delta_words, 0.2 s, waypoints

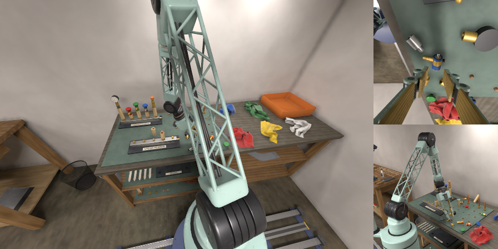R 87 688 623, 51 86 -4, 7 0 100, 41. Base. Head -45 41. Camera 766, 0 66 75, 100 0 0

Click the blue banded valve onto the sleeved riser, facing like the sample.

R right 5 down 14 near 1 B500500500
